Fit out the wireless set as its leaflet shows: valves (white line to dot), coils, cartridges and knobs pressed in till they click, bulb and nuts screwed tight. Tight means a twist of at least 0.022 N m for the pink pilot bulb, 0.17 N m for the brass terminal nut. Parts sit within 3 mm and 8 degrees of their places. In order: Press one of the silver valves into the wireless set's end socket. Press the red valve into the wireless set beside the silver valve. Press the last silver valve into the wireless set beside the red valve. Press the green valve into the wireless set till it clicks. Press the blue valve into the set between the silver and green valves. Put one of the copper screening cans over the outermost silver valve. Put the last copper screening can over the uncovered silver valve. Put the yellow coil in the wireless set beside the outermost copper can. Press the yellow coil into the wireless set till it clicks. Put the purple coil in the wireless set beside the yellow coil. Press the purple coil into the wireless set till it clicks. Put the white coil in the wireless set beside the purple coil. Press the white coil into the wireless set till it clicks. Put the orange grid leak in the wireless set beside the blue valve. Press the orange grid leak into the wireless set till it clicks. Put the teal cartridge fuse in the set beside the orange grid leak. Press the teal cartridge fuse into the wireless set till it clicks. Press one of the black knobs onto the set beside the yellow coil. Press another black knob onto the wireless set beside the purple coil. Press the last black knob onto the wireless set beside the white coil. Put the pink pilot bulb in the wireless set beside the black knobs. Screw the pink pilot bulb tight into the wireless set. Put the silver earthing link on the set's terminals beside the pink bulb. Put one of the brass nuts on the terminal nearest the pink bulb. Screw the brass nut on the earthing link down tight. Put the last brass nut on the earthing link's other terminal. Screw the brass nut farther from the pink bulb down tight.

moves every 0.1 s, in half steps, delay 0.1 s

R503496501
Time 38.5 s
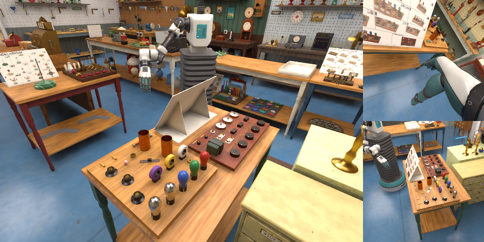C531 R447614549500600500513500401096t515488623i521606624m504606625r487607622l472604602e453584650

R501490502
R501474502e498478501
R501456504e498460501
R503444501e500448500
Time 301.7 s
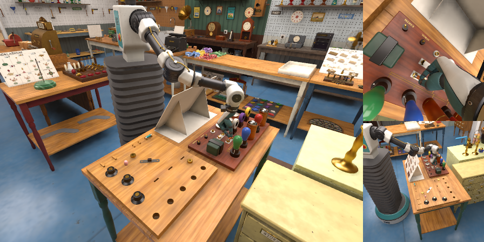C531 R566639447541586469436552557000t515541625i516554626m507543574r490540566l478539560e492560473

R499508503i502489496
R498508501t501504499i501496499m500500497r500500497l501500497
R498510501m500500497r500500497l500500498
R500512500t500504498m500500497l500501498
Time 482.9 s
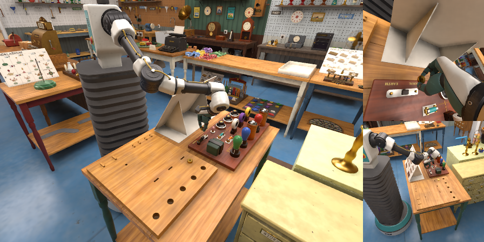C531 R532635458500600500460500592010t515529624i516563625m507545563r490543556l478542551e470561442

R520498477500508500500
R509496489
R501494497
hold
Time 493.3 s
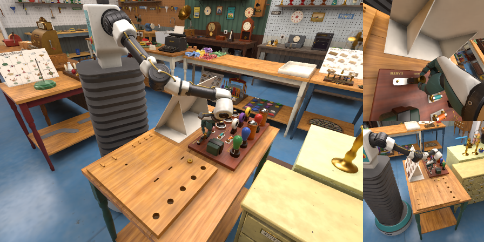C531 R536640452500600500465500594009t514530625i519562625m507545570r490542562l478541556e476563450

Rt501500499i498501500
Rt499497499i499503500
Rt499495500i500505500
Rt496497500i502503500
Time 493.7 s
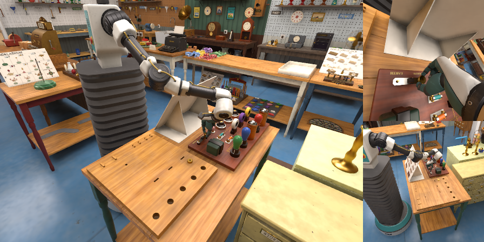C531 R536640452500600500465500594013t517528624i515566625m507545570r490542562l478541556e476563450

Rt490500500i508501500
Rt485504500i512496500
Rt486507500i513493500
Rt493508500i507492500
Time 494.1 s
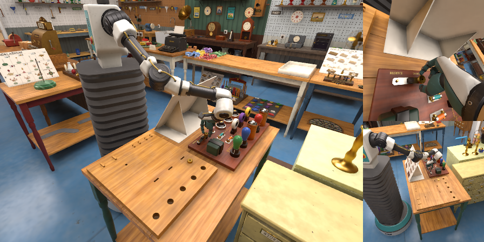C531 R536640452500600500465500594012t504528624i526565625m507545570r490542562l478541556e477563450

Rt502510499i500491498
Rt508512499i494488497
Rt510512498i494489496
Rt511507499i495492497
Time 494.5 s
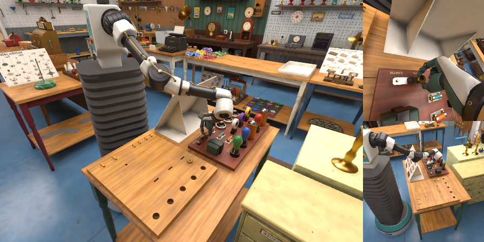C531 R536640452500600500465500594000t502536624i528557625m507545570r490542562l478541556e477563450

Rt511507499i495493497
Rt511507498i494493496
Rt511509497i494492496
Rt512510497i494491496
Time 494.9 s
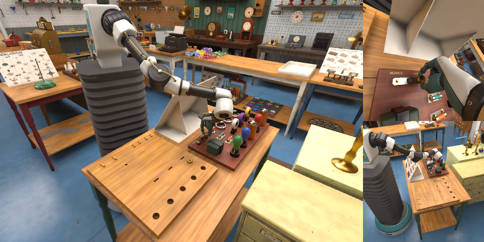C531 R536640452500600500465500594005t505533624i525560625m507545570r490542562l478541556e477563450

Rt512511496i495490496
Rt511512496i496489496
Rt509513496i497489497
Rt507514496
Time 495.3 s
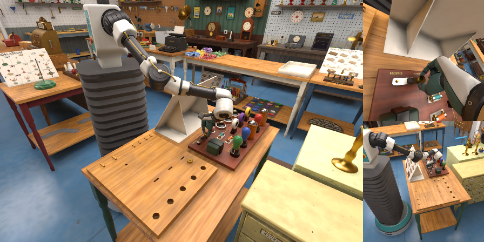C531 R536640453500600500465500594009t513530624i517563625m507545570r490542562l478541556e477563450

Rt502498500i498502500
Rt501495500i499505500
Rt500496500
Rt494498500i505502500
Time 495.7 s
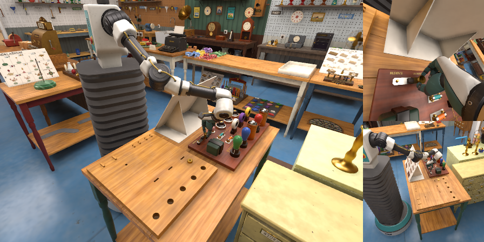C531 R536640452500600500465500594014t516527624i515566625m507545570r490542562l478541556e477563450

R497496503t488502500i512498500
Rt485506500i514494500
Rt489508499i510492499
Rt498509499i502492498
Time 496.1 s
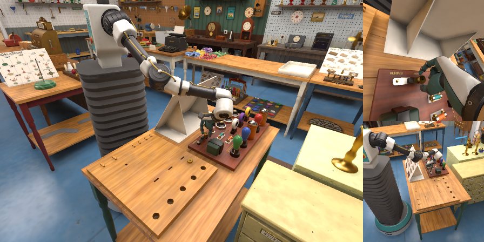C531 R536640452500600500465500594010t502529624i528564625m507545570r490542562l478541556e476563450

Rt506511499i496490498
Rt510512499i494488497
Rt511508500i495492498
Rt511507499i495492497
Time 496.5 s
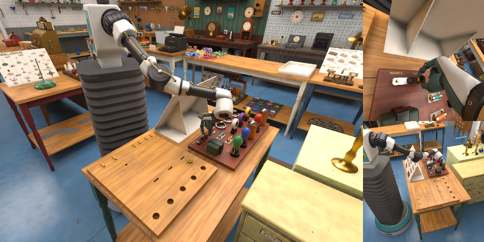C531 R536640452500600500465500594001t502535624i528557625m507545570r490542562l478541556e477563450

Rt511508498i495492496
Rt511508497i494492496
Rt512509497i494492496
Rt512510496i494491496
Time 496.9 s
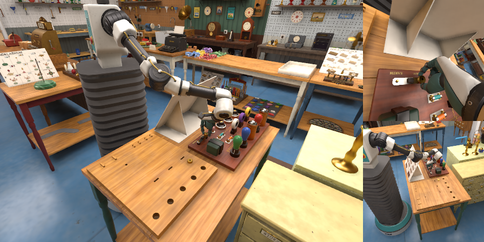C531 R536640452500600500465500594005t505533624i524560625m507545570r490542562l478541556e477563450

Rt512512496i495490496
Rt511513496i496489496
hold
Rt504500500i498501500
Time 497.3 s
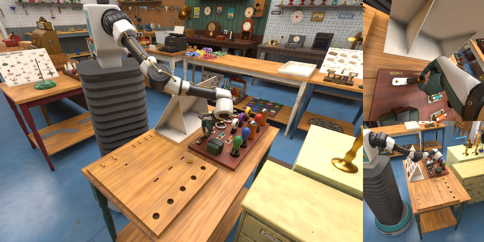C531 R536640453500600500465500594009t514530624i516563625m507545570r490542562l478541556e477563450

Rt502497499i499504500
Rt501496499i499504500
Rt497497500i503503500
Rt490500500i509500500
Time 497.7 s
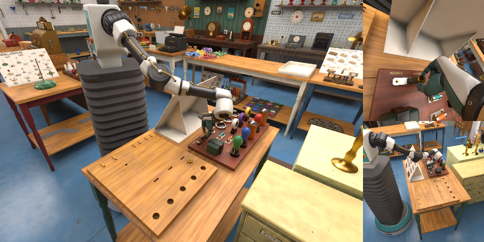C531 R536640452500600500465500594015t516526624i515567625m507545570r490542562l478541556e477563450

Rt485505500i513495500
Rt486507500i512493500
Rt494508500i506492499
Rt503510499i498490498
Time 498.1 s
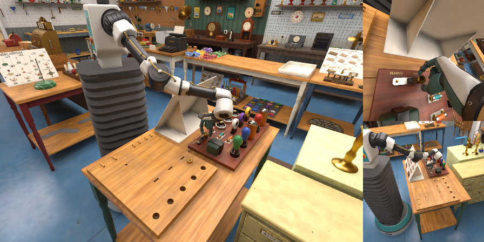C531 R536640452500600500465500594008t500531624i530562625m507545570r490542562l478541556e476563450

Rt510512499i494488497
Rt511508500i494491498
Rt511508499
Ri495492497
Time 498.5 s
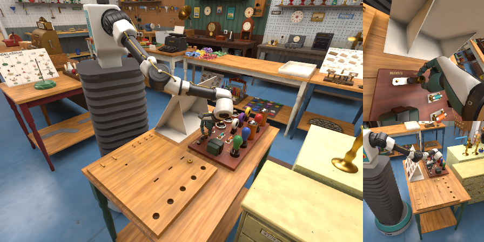C531 R536640452500600500465500594002t503535624i527558625m507545570r490542562l478541556e477563450

Rt511508498i495492496
Rt512509497i494491496
Rt513510497i494491496
Ri494490496
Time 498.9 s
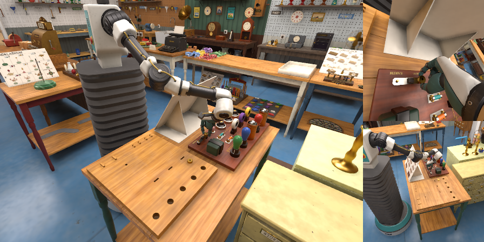C531 R536640452500600500465500594006t506532624i523561625m507545570r490542562l478541556e477563450

Rt512512496i495489496
hold
Rt505500499i498500500
Rt503498500i499503500
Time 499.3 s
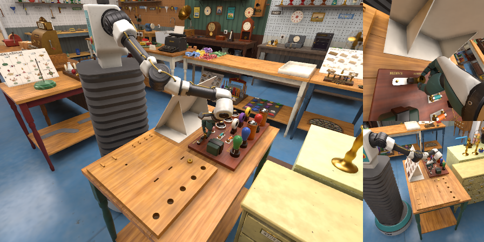C531 R536640453500600500465500594010t515529624i515563625m507545570r490542562l478541556e477563450

Rt502496500i500504500
Rt499497499i501503499
Rt492499499i506501499
Rt486503500i512497500
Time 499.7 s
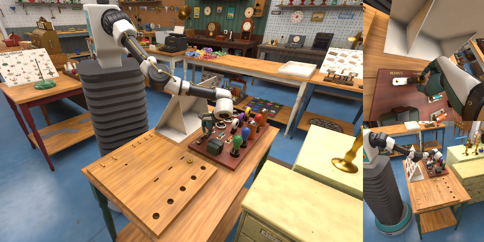C531 R536640452500600500465500594015t515526624i516567625m507545570r490542562l478541556e477563450

Rt485507500i513494500
Rt491508500i509493500
Rt500509500i501491499
Rt507511499i495489497
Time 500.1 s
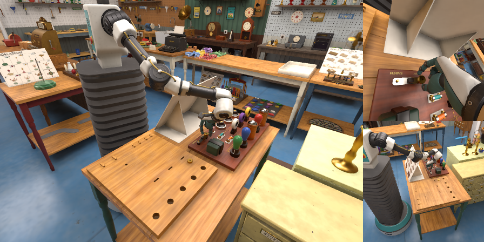C531 R536640452500600500465500594005t500533624i530561625m507545570r490542562l478541556e476563450

Rt510512498i493488496
Rt511508499i495492497
Ri495492497
Rt511508499i495492497
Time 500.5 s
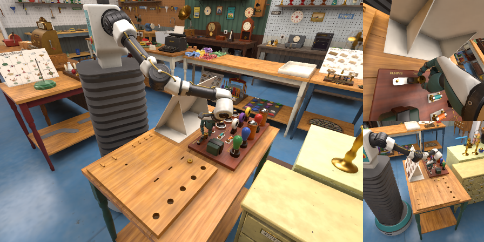C531 R536640452500600500465500594002t503535624i527558625m507545570r490542562l478541556e477563450

Rt512508498i494492497
Rt513509497i494491496
Rt513510496i494490496
Rt512512496i495489496
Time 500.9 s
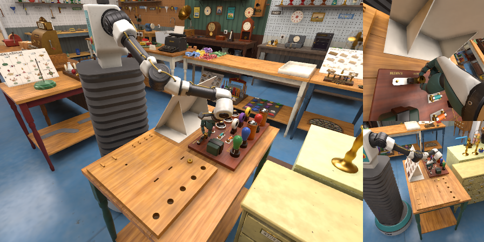C531 R536640452500600500465500594007t508531624i522562625m507545570r490542562l478541556e476563450

Rt511513496
Ri499488496
Rt503499500i498501500
Rt502496500i499504500
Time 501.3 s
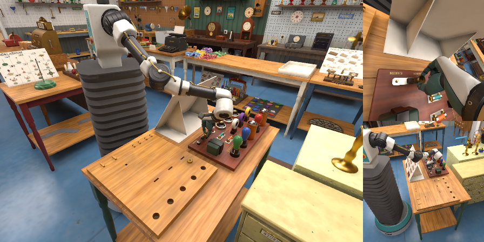C531 R536640453500600500465500594010t516530624i516563625m507545570r490542562l478541556e477563450

R496496501t500496499i499504499
Rt495498499i504502499
Rt488501500i510499500
Rt485505500i514495500
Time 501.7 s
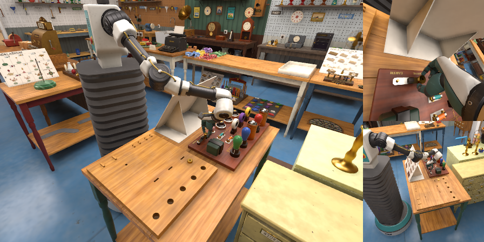C531 R536640452500600500465500594015t513526624i518567625m507545570r490542562l478541556e477563450

Rt488507500i512493500
Rt496509500i504492500
Rt505511499i497490498
Rt510513498i493488496
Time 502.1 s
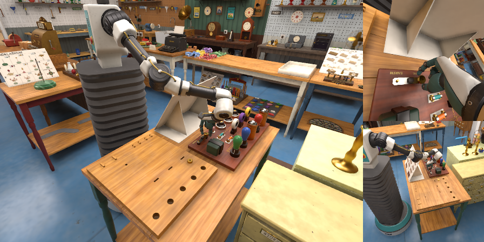C531 R536640452500600500465500594003t500534624i530559625m507545570r490542562l478541556e477563450

Rt511508499i494491497
hold
Rt511508499i495492497
Rt511508498i494492496
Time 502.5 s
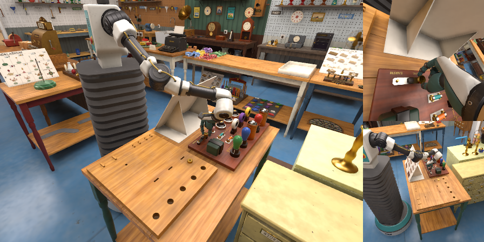C531 R536640452500600500465500594002t503534624i527558625m507545570r490542562l478541556e477563450

Rt512509497i493491496
Rt513510497i494491496
Rt513511496i495490496
Ri496489496
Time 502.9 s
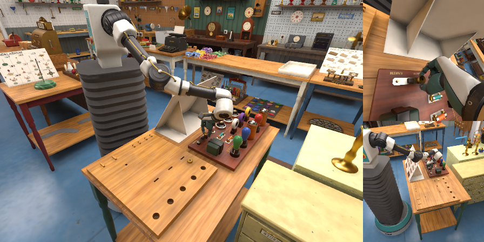C531 R536640452500600500465500594008t509531624i520562625m507545570r490542562l478541556e477563450

Rt510514496
Rt504500500i498500500
Rt502497500i499503500
Rt501496500i499504500
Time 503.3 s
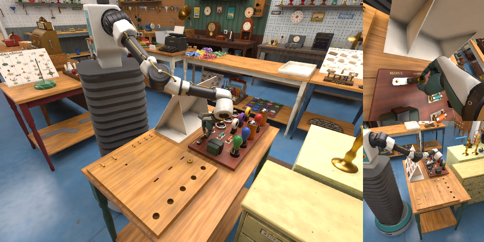C531 R536640452500600500465500594011t516529625i515565625m507545570r490542562l478541556e477563450

Rt498497499i502503499
Rt491500500i508500500
Rt486504500i513496500
Rt486507500i513493500
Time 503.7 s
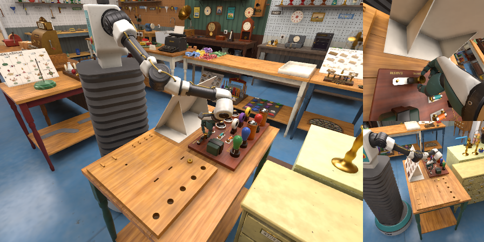C531 R536640452500600500465500594015t510526624i521567625m507545570r490542562l478541556e477563450

Rt493508499i507493499
Rt501510499i499491498
Rt508512499i494489498
Rt510512498i494488497
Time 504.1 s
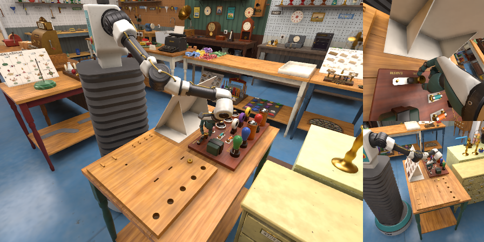C531 R536640452500600500465500594002t501535624i529558624m507545570r490542562l478541556e477563450

Rt511508499i495491497
Ri495492497
Rt511508498i494492496
Rt512509497i494492496
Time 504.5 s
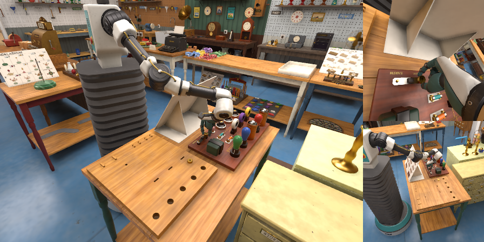C531 R536640452500600500465500594003t503534624i527559625m507545570r490542562l478541556e477563450

Rt513509497i494491496
Rt513511496i494490496
Rt512512496i495489496
Rt510513496i497488496
